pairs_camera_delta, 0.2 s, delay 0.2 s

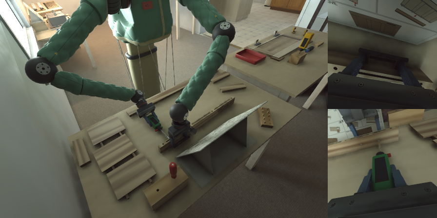R -59 84 1005, 56 80 -24, -81 45 -39, 42. L 86 167 899, 8 72 68, -80 46 -39, 86. Base. Camera 782, -7 -72 -69

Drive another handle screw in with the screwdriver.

R: position x=+3 y=+3 z=-4 rotation rx=-0.2 ry=+0.3 rz=+0.0 grip=-10 | L: position x=-4 y=-2 z=+3 rotation rx=+0.5 ry=+0.1 rz=+1.0 grip=-10 | base forward=+0 left=+0 turn_left=+0.0
